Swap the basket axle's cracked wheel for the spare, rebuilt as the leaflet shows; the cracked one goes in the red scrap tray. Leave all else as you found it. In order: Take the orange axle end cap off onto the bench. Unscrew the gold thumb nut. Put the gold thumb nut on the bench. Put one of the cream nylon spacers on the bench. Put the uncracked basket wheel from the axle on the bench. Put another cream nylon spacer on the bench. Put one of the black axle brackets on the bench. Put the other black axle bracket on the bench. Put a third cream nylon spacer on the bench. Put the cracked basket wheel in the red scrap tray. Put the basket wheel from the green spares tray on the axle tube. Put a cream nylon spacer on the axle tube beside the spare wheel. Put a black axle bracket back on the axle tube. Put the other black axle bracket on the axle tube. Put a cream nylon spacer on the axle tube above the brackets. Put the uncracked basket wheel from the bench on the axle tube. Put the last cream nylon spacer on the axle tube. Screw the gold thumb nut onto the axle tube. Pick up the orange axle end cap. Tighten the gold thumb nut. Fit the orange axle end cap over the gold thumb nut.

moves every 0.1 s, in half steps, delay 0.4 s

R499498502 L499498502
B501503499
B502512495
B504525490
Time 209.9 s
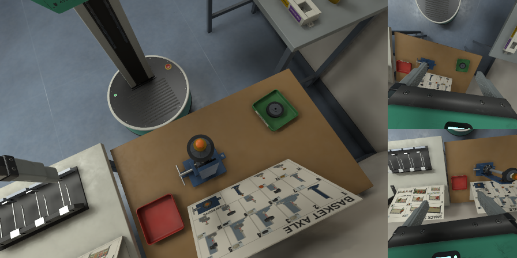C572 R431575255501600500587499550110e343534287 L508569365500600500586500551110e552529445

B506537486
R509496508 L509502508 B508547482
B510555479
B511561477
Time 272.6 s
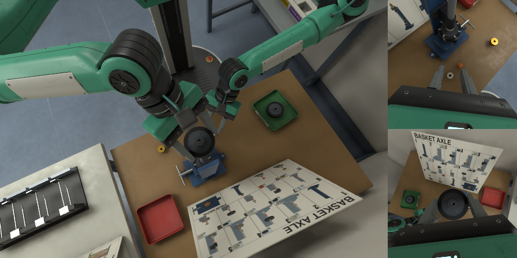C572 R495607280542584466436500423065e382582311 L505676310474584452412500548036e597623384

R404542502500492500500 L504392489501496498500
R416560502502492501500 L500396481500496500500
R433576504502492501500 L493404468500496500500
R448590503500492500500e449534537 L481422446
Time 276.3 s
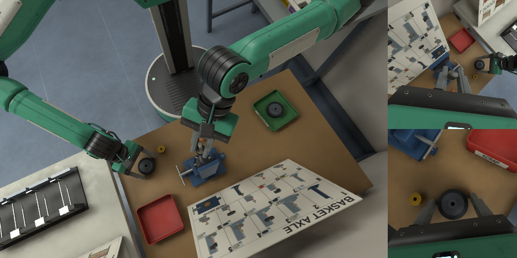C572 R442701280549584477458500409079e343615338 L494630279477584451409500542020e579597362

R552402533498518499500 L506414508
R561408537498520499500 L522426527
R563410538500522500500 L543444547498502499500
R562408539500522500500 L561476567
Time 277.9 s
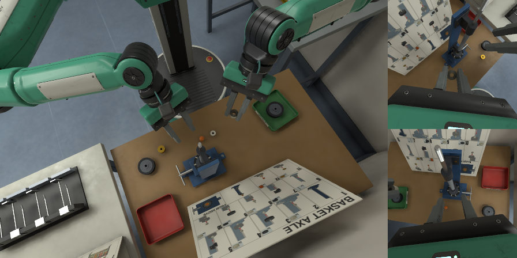C572 R488635290535584459424500435039e376601314 L516640304474584452412500547020e604605384

R505500493 L507610509498502499500
L507608511500502500500e495548519
L506610508500502500500e492546516
L504610506e486548514
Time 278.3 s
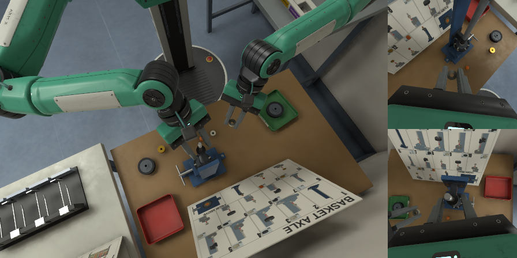C572 R496636281535584459424500435039e384601311 L518664306474584452412500548020e604618389

L502608505e483550513
L501592504
L501572503
L499546502
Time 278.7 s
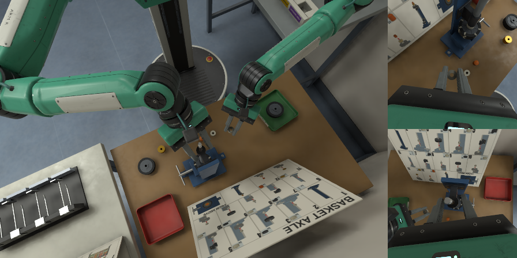C572 R496636281535584459424500435039e384601311 L519688307473584453413500549020e603629393

L499524502
L499508502
hold
R499498502
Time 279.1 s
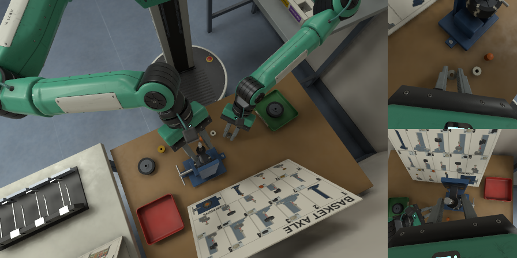C572 R496636281535584459424500435039e384601311 L519704308473584453413500549020e599636395

hold
L499500502500500500517
hold
R499500502500502500474 L499498502
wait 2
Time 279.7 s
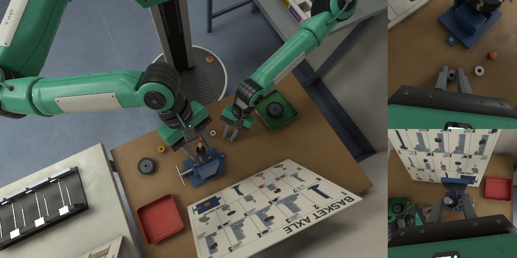C572 R496636281535584459424500435039e384601311 L519706308473584453413500549020e599637395

hold
R501494504
R501474504
R501446503
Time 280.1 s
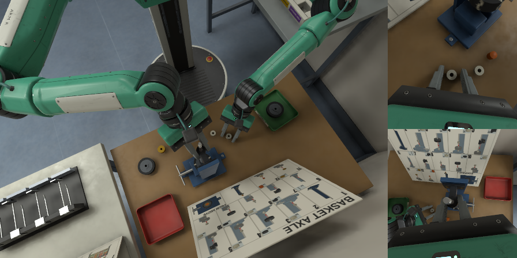C572 R496636281535584458423500436023e384601311 L519706308473584453413500549037e599637395

R501416504e506454494
R501396503
R501388503
R495390507
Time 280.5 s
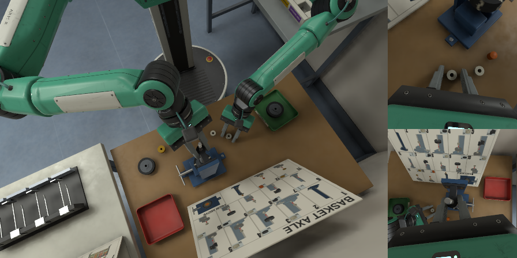C572 R496633281535584458423500436022e384601311 L519706308473584453413500549037e599637395

R474412520500496500500
R449436535500492500500 L499494502
R424474547500488500500 L499474502
R412508556500486500500 L497448501e509472493
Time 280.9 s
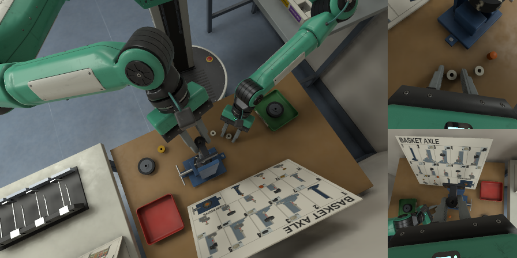C572 R495609281535584458423500436022e386588310 L519706308473584453413500549037e599637395

R417542555500486500500 L491422497497500501500e511464487
R429568549502484501500 L480406491493498502494e506468483
R452590534502484501500 L466406483490496505500e495482479
R474602518502486501500 L453412472484494509500e482492474
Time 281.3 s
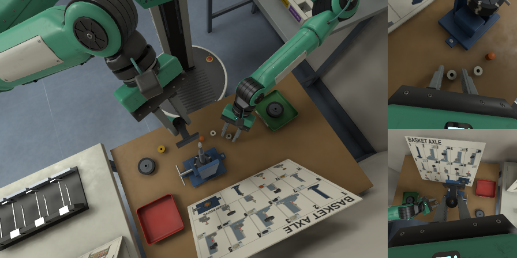C572 R481602290538584461429500430022e372586315 L519700308473584453413500549037e600635395

R488610510500486500500 L444418467481492510500e473500469
R495612507500486500500 L443424463481492510500e469506468
R496610505500488500500 L442440449480492510500e457514461
R496610505500488500500 L445462435480492510500e447518460
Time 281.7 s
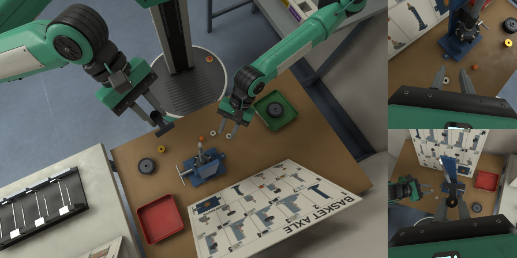C572 R471617297542584465436500423022e359592321 L514683305472580447412500548031e601630392

R496610505500488500500 L455486431485492507500
R498610506500488500500 L467500437490496505500
R498610506500488500500 L476504449494498504500
R498608506500488500500e501536509 L484502460
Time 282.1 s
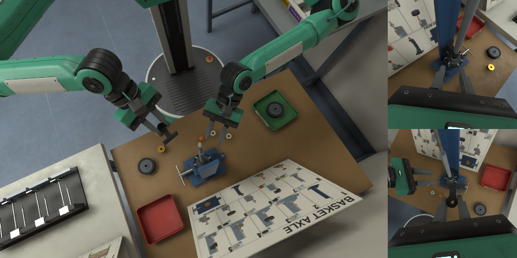C572 R469644298545584470444500417022e352605327 L500669292470568433409500541031e591632383

R498610506500488500500e504534508 L492500480
R499608504497488501500e508540507 L499498496
R499608504497492501500e512544507
R499606504500496500500e515544505 L501498503
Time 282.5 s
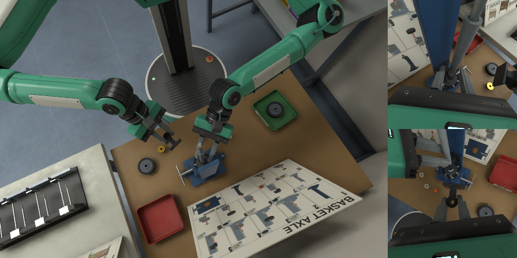C572 R469668299548584475452501412022e351613330 L494669280470564430408500539031e583634377

R499592504e515538505
R499572502
R499544502
R501524503
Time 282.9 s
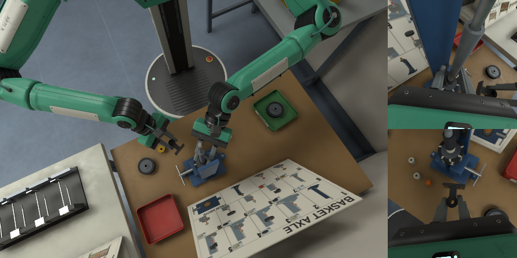C572 R468692299549584477458500409022e353622332 L494669279470564430408500539031e582634376

R501510503
hold
hold
hold
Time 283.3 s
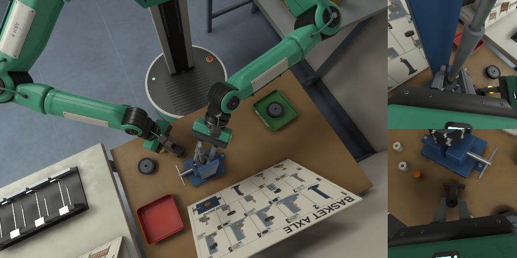C572 R468703299550584477458501409022e355627333 L494669279470564430408500539031e582634376

hold
R499500504501500504517 L501498504
R499498502 L501498504500500500476
R499496502
hold
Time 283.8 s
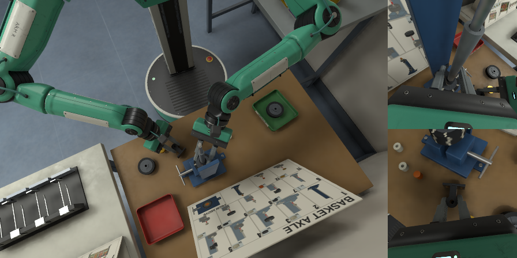C572 R468703299551583477458501409022e355627333 L494669279470564430408500539031e582634376

hold
R501492503 L501494503
R502472501 L501472503
R504446501 L501444503
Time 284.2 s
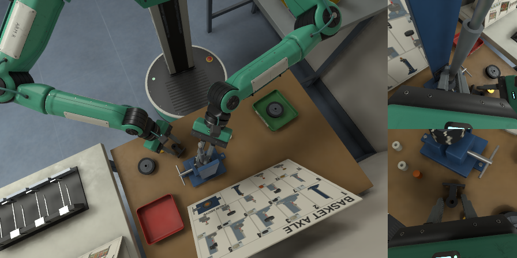C572 R468703299550584477458500409039e355627333 L494669280470564430408500539015e582634376

R513420498497506497500 L501414503e509454480
R527408495494514492500e502482488 L501394504500500500500e510442478
R542420490491524488500e518500485 L501386503e508438477
R557440484488530485500 L501386503e506438479
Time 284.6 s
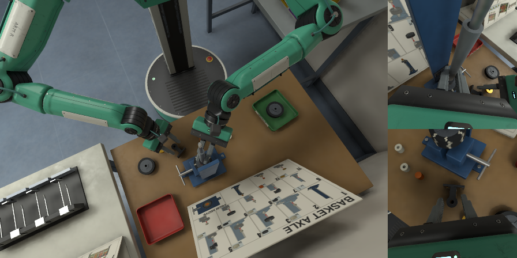C572 R468697299549584477458500409039e354625333 L494664279470564429408500539014e583632375

R568464471488532485500 L501386503
R573480456488532485500 L501386503
R570496448490526488500 L501384503
R561504448493516491500 L501386504
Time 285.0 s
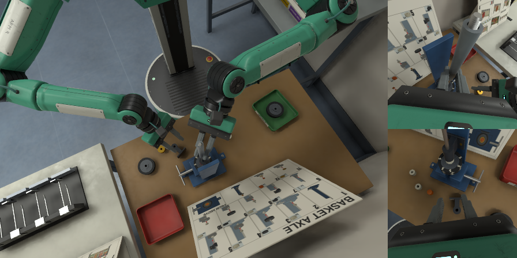C572 R476681297551578465444499417039e357625330 L494641279470564429408500539014e585619371

R546506455495508496500 L501384504
R533502467e540502483 L504390506501500498500
R519498483e522496487 L521406518
L542430532e537462522
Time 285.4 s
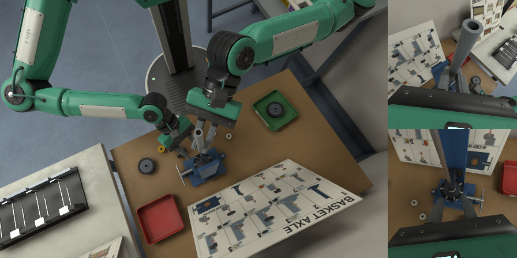C572 R491680286550571451430500429039e371634327 L494617279470564430408500539014e585606367

L566464547
L580490556
L585506560
L585506560
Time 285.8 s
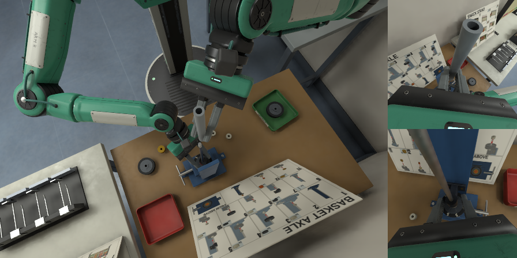C572 R495680281550571450429500430039e376635324 L498598282470565430408500539014e587595367

L582508561
L582508561
L582508561
L583508559
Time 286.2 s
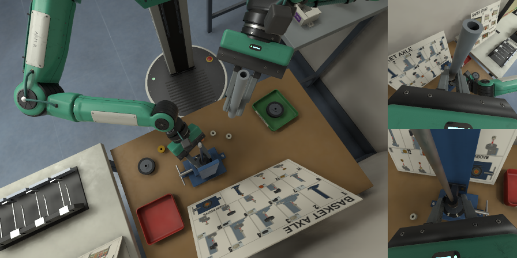C572 R496680281550571450429500429039e376635324 L515597295470564429408500539014e602597381

L583506559e555502596
L579506558
L565504549
L547504534500500500500
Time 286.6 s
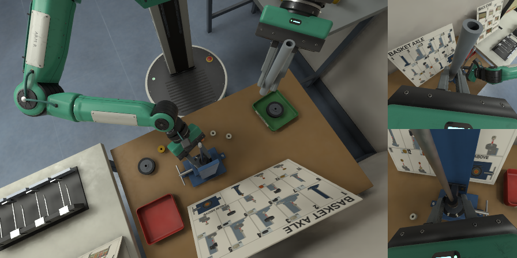C572 R496680282550571450429500429039e376635324 L531598306470564429408500539014e612599394

L524500517
hold
hold
hold
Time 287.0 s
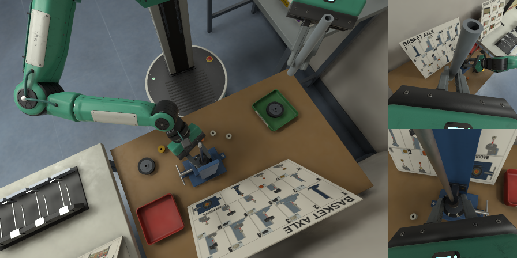C572 R496680282550571450429500429039e376634324 L547600318470564429408500539014e623600417

hold
hold
L497498503
hold
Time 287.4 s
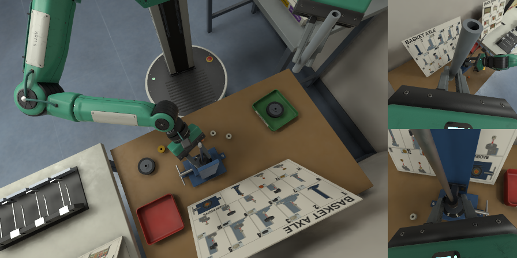C572 R496680282550571450429500429039e376634324 L548600318470564430408500539014e624600418

hold
hold
hold
R500498500500500500473
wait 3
R497496501
R497476501
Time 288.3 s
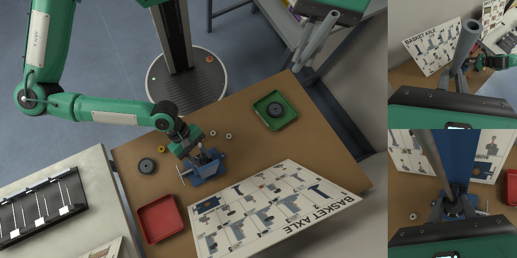C572 R496680281550571450429500429027e376634324 L548600318470564430408500539014e624600418

R499448502
R499420502
R499402502
R499392502e500450477
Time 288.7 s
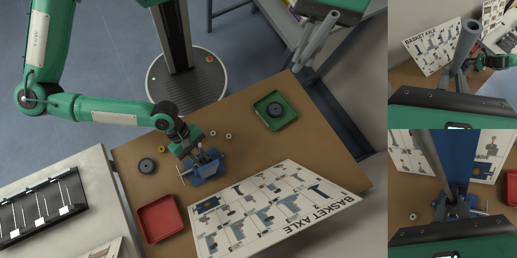C572 R496679281550571450429500429022e376634324 L548600318470564430408500539014e624600418

R499390502e502444475
R499390502
R499392502
R499392502501500498500
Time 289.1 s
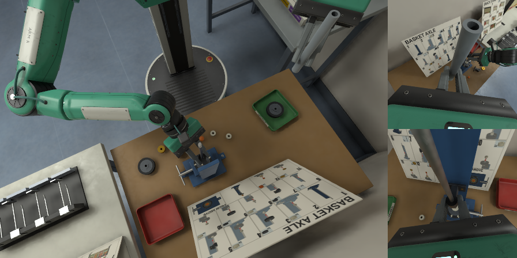C572 R496659281550571450429500429022e376626320 L548600318470564430408500539014e624600418

R499392502
R499390502e515446482
R499392502e515438482
R499392502e516442485
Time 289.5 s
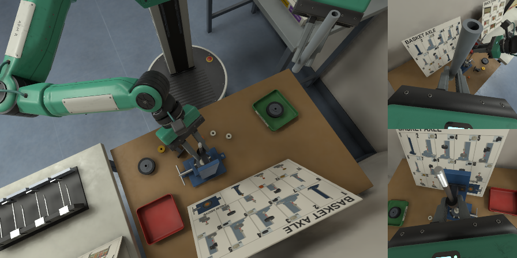C572 R496637281550571450429500429022e377615316 L548600318470564430408500539014e624600418

R495394507
R484412528500496500500
R468438554500490500500
R451474576500486500500
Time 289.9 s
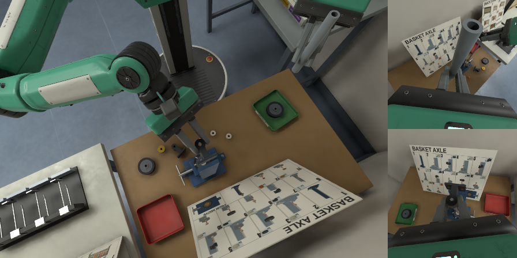C572 R496617281550571450429500429022e378606314 L548600318470564430408500539014e624600418

R443508588500484500500
R444542584500484500500 L497498501
R452566574502482501500
R468588554502482501500
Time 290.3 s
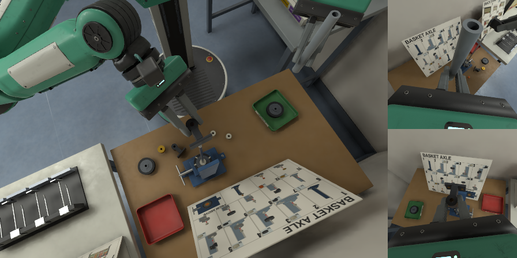C572 R490601291553571453434500425022e374597314 L548600318470564430408500539014e624600418

R479602535502484501500e448540539
R488612521500484500500
R493612514500484500500
R493610512500486500500
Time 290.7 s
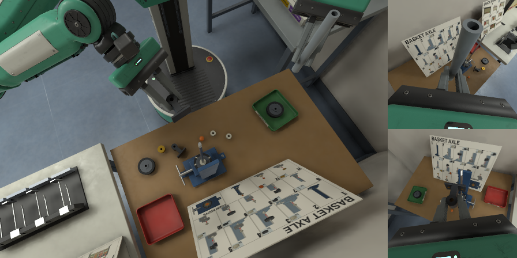C572 R480610305558571459442500418022e363601320 L548600318470564430408500539014e624600418

R492610512500486500500
R492612512500486500500e478536531
R493612513500486500500e484532526
R493610513500486500500e489532524
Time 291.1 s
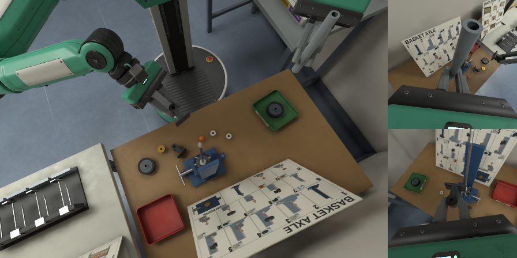C572 R478637310562571467453500412022e352613330 L548600318470564430408500539014e623600418

R493610513500486500500e494534521
R492610512500488500500e500532517
R492610510500488500500
R495610509500490500500
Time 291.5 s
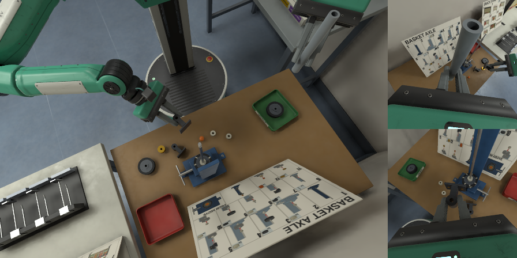C572 R477661312566571473462500407022e348621336 L548600318470564430408500539014e623600418

R497608508
R498594506499498502500
R497572501
R497546501e511516500
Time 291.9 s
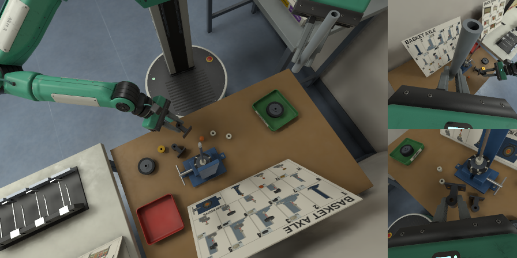C572 R475682313568570479470500405022e347626339 L548600318470564430408500539014e623600418

R499526502
R499510502500500500500
hold
hold
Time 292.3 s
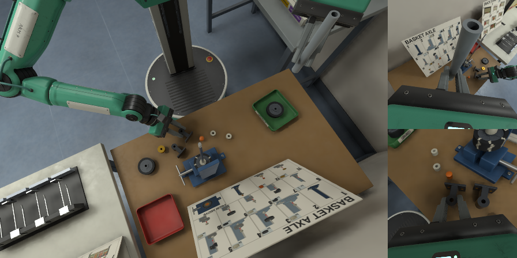C572 R475702314568571480471500404022e350635341 L548600318470564430408500539014e623600418

R500498500500500500500
hold
hold
R499498502
hold
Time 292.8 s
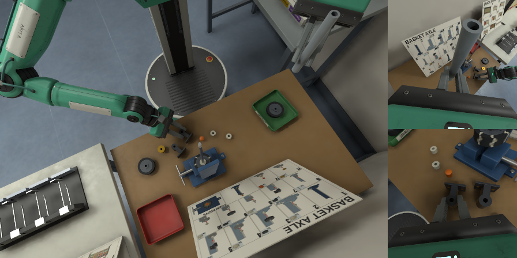C572 R475702314569570480471500404022e350636342 L548600318470564430408500539014e623600417

R499498502500500500517
hold
hold
hold
R499492502
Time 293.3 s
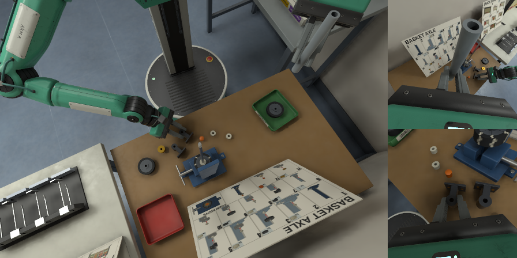C572 R476702314569570480471500404026e350636342 L548600318470564430408500539014e623600417

R497472501499500502500
R499448497501502503500
R505424481500508500500
R511416457500514500497e508476477
R517432430500524500500e525488471
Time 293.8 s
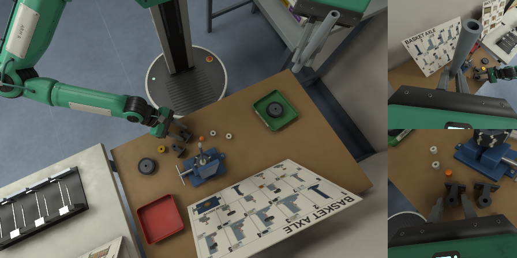C572 R475701314568570480471500404039e350635341 L548600318470564430408500539014e623600417

R528456410500530500500e544506467
R544476407500530500500
R556488416498526499500
R562502435498520499500
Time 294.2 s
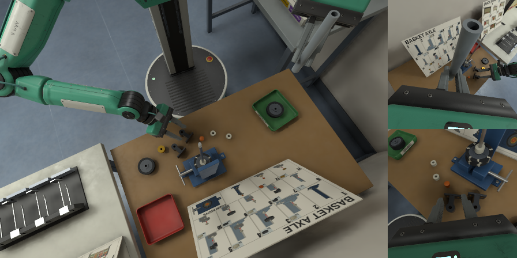C572 R476688309567571476466500406036e350631339 L548600318470564430408500539014e623600417

R560506451498514499500
R549504464
R534500476
R517500489
